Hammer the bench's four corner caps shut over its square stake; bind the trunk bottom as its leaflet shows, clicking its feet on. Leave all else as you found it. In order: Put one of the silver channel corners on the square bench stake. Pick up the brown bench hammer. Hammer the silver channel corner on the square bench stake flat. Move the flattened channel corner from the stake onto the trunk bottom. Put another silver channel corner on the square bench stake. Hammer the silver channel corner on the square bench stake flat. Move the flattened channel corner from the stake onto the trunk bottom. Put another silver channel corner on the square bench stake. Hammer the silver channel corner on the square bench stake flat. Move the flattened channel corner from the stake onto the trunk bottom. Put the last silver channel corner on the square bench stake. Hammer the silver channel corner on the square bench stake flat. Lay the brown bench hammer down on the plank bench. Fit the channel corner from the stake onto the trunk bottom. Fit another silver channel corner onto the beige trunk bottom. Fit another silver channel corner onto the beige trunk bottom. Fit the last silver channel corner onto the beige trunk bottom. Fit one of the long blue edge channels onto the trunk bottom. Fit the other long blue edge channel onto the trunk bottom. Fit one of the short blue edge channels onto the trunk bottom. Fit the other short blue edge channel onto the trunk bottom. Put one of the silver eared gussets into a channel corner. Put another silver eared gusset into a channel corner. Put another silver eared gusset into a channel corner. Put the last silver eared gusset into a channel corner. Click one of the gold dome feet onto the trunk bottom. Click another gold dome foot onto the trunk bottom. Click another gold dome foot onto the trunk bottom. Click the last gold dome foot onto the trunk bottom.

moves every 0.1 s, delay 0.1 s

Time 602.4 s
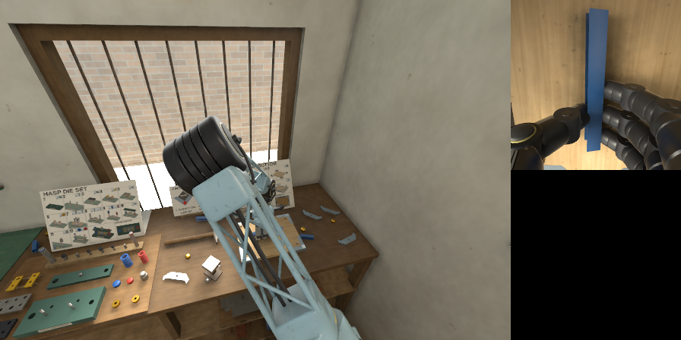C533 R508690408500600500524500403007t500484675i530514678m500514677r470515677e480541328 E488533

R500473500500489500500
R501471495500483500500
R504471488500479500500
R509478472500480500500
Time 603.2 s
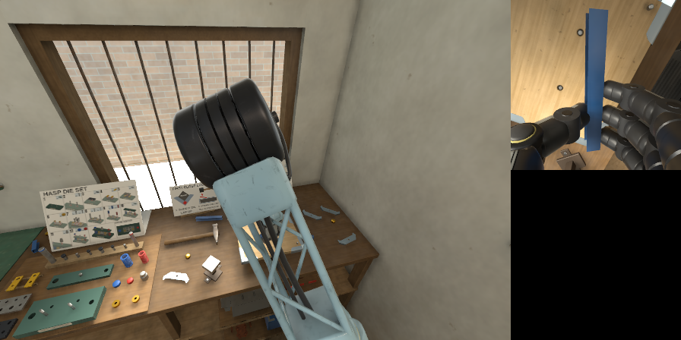C533 R515675387499600501560501420007t500484675i530514678m500514677r470515677e500521307 E488533

R518523442499488500500
R514536456499491500500e504502508
R508544472499495500500e482516527
R504544486499497500500e479522537
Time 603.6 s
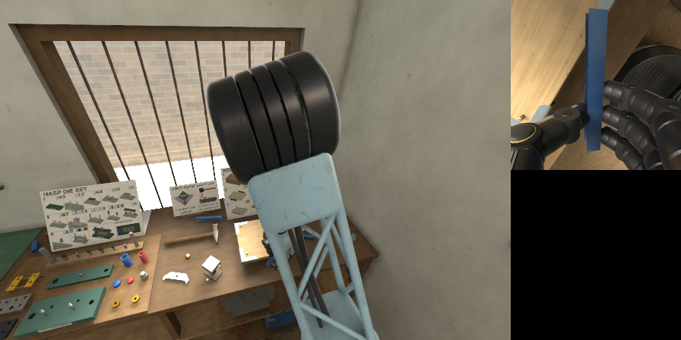C533 R521686367499600501571502430007t500484675i530514678m500514677r470515677e502520309 E488533

R502536495e491518536
R502522499e501511525
R500509500e502504512
Re501500503
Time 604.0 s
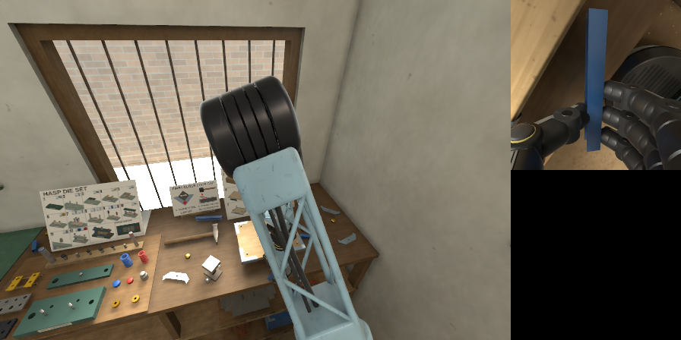C533 R522699364499600500572501431007t500484675i530514678m500514677r470515677e500525319 E488533

R500500500
hold
hold
R501500502501501501500
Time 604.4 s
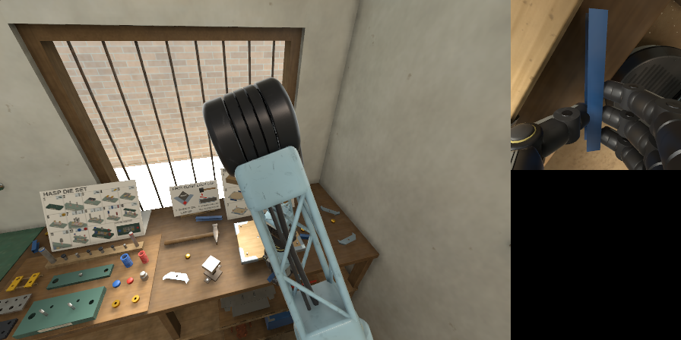C533 R522699364499600501572501431007t500484675i530514678m500514677r470515677e500525320 E488533

R502501504501502502500
R502501505
R500501505
R499500505
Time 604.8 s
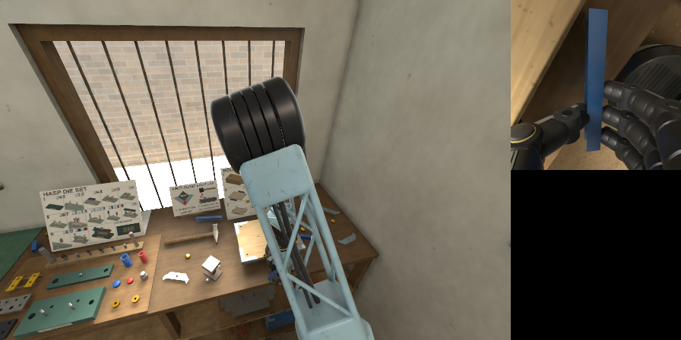C533 R523699366497600501571503430007t500484675i530514678m500514677r470515677e502526322 E488533

R499500505
hold
hold
R500497500
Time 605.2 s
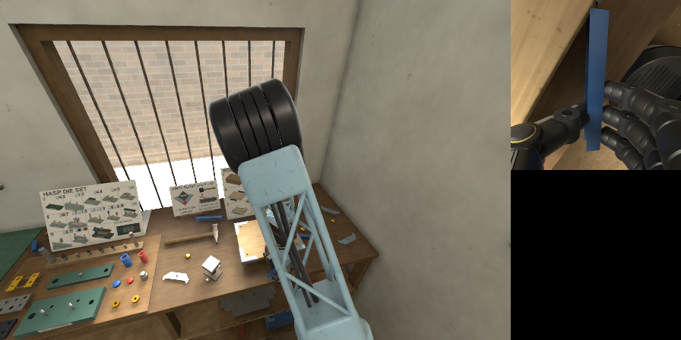C533 R523700367497600501571503430007t500484675i530514678m500514677r470514677e502526322 E488533

R500495501
R500495501
hold
R500501502
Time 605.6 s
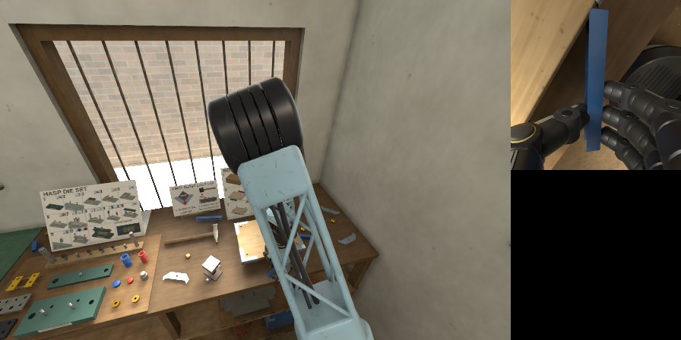C533 R523698367497600501571503430007t500484675i530514678m500514677r470514677e502525321 E488533

R499502503
R498501504498499498500
R498499504496499496500
R497499505494500494500t500513495i500490496
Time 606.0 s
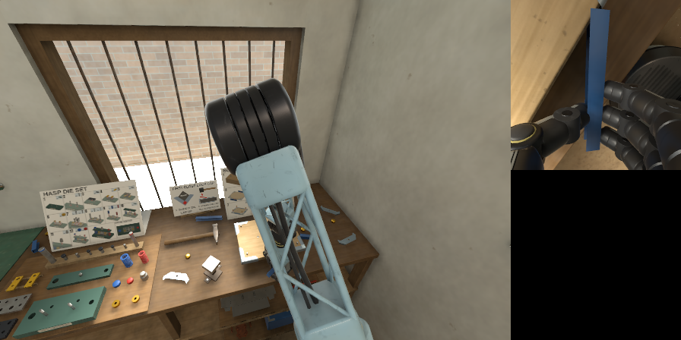C533 R522698368499600500571501430007t500484675i530514678m500514677r470514677e497527321 E488533

R498500505493500493500
R498500505493500492500
R499500505494499493500
R499500503496499496500
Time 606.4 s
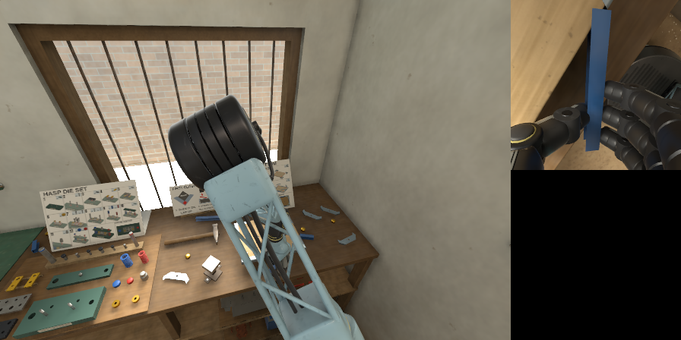C533 R521698370508599491570487430007t500484675i530514678m500514677r470514677e483534320 E488533

hold
hold
Rr500494498
hold
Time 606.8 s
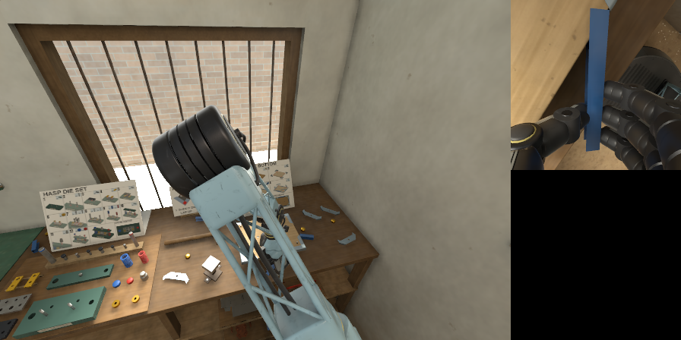C533 R521698370511599488570484431007t500484675i530514678m500514677r470514677e482535320 E488533

hold
Rt500507498i500495498m500495499r500497499
Rt500499500i500499500m500499500r500499500
Ri500501500m500501500r500501500
Rt500499500
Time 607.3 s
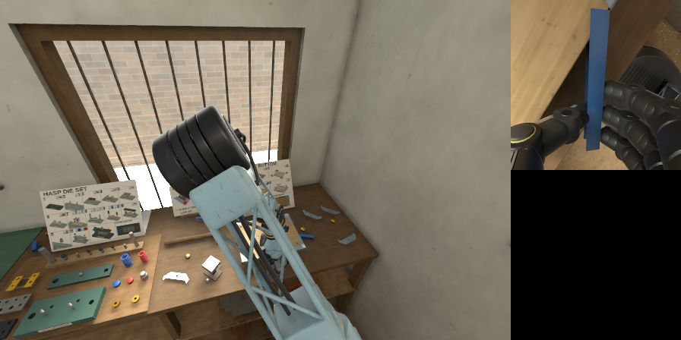C533 R521698370511599488570484431009t500483675i530515678m500515678r470515678e482535320 E488533

Ri500501499m500501499r500501499
Rt500499500i500501500m500501500r500501500
Rt500497500i500503500m500503500r500503500
Rt500497499r500503500
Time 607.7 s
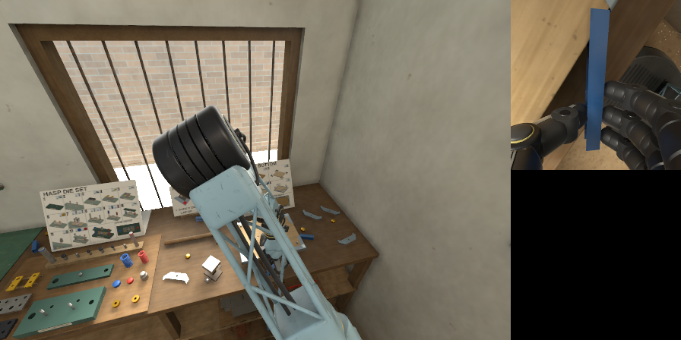C533 R521698370511599488571484431012t500481675i530516678m500516678r470516678e482535320 E488533

hold
Rr500501500
R501501499503500502500t500497500i500504500m500503500r500503500
R502502498507499507500t500496501i500506500m500505500r500505500
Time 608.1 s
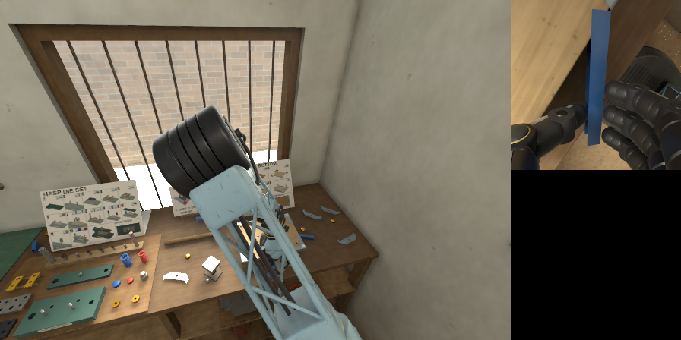C533 R521698370510599489571485431017t500479674i530518678m500519678r470519678e482535320 E488533

R501502496509498509500t500496501m500505500
R498501493507496507500t500497501
R492501490504494504500
R490501487502492502500r500501500
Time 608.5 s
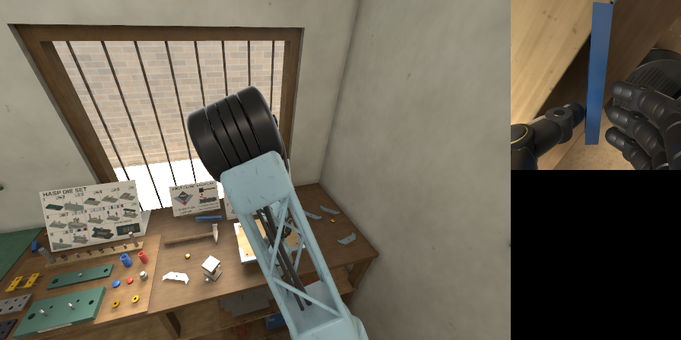C533 R520699369501600499574498433026t500475675i530524678m500524678r470524678e494529321 E488533

R489500487501492501500t500499500m500501500
R488501486500492500500
R488501487500491500500
R490501488499490500500
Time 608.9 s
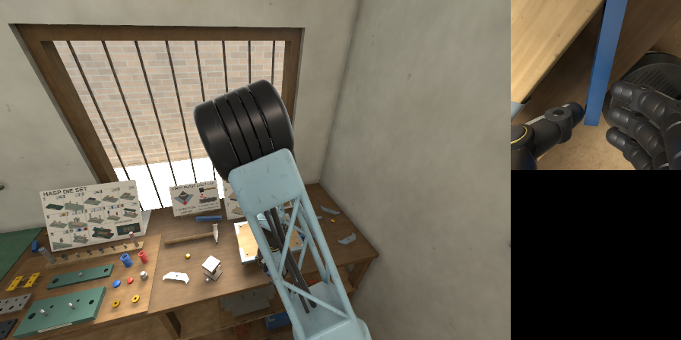C533 R516700363500600500582500442027t500474676i530524678m500524678r470524678e498526318 E488533

R495500490499487500500
R500501493500482500500
R505501495500477501500
R508500496500475501500
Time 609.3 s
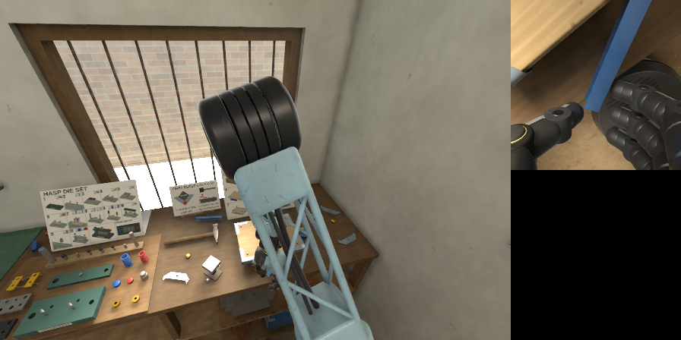C533 R515700359500600500594500466028t500474676i530524678m500525678r470524678e501524317 E488533

R509500498500474500500
R510500500500474500500
R506499504499481500500
R499498507499495500500
